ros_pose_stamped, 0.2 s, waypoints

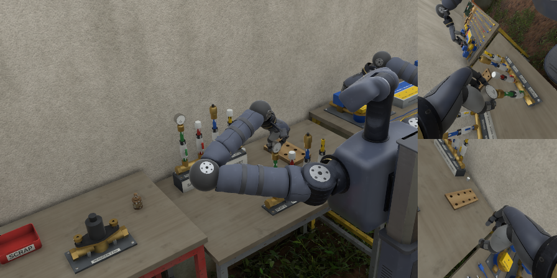R 502 -390 254, 0 1 -100, 87 49 0, 23, tips 15 21 124, 15 73 126, 6 43 74, -10 40 66, -22 39 59. L 379 124 283, 27 3 -96, -6 100 1, 24, tips 15 -20 125, 15 -73 125, 7 -45 63, -10 -43 56, -22 -42 51. Base. Camera -756 1034 1173, 75 -42 -50, -53 -85 -8
right_pose: {position: {x: 0.5025, y: -0.3898, z: 0.2539}, orientation: {x: -0.504, y: -0.864, z: -0.003, w: 0.001}}
right_gripper: {position: 0.0226}
right_thumb: {thumb_x: 0.0149, thumb_y: 0.0207, thumb_z: 0.1243}
right_index: {index_x: 0.0152, index_y: 0.0732, index_z: 0.1256}
right_middle: {middle_x: 0.0062, middle_y: 0.0434, middle_z: 0.0742}
right_ring: {ring_x: -0.0102, ring_y: 0.0404, ring_z: 0.0658}
right_little: {little_x: -0.0215, little_y: 0.0393, little_z: 0.0594}
left_pose: {position: {x: 0.3793, y: 0.1237, z: 0.2827}, orientation: {x: -0.031, y: 0.990, z: 0.010, w: 0.137}}
left_gripper: {position: 0.0238}
left_thumb: {thumb_x: 0.0146, thumb_y: -0.0202, thumb_z: 0.1245}
left_index: {index_x: 0.0149, index_y: -0.0729, index_z: 0.1253}
left_middle: {middle_x: 0.0067, middle_y: -0.0451, middle_z: 0.0626}
left_ring: {ring_x: -0.0100, ring_y: -0.0433, ring_z: 0.0559}
left_little: {little_x: -0.0218, little_y: -0.0416, little_z: 0.0513}
base: {forward: 0.0000, left: 0.0000, turn_left: 0.000}

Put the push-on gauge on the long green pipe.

right_pose: {position: {x: 0.5025, y: -0.3895, z: 0.2542}, orientation: {x: -0.504, y: -0.864, z: -0.003, w: 0.001}}
right_gripper: {position: 0.0225}
right_thumb: {thumb_x: 0.0150, thumb_y: 0.0207, thumb_z: 0.1243}
right_middle: {middle_x: 0.0061, middle_y: 0.0438, middle_z: 0.0736}
right_ring: {ring_x: -0.0102, ring_y: 0.0403, ring_z: 0.0658}
right_little: {little_x: -0.0213, little_y: 0.0394, little_z: 0.0595}
left_pose: {position: {x: 0.3793, y: 0.1236, z: 0.2775}, orientation: {x: -0.031, y: 0.990, z: 0.009, w: 0.138}}
left_gripper: {position: 0.0084}
left_thumb: {thumb_x: 0.0153, thumb_y: -0.0329, thumb_z: 0.1219}
left_index: {index_x: 0.0163, index_y: -0.0602, index_z: 0.1231}
left_middle: {middle_x: 0.0067, middle_y: -0.0452, middle_z: 0.0625}
left_ring: {ring_x: -0.0102, ring_y: -0.0436, ring_z: 0.0556}
left_little: {little_x: -0.0212, little_y: -0.0410, little_z: 0.0513}
base: {forward: 0.0001, left: 0.0000, turn_left: 0.000}
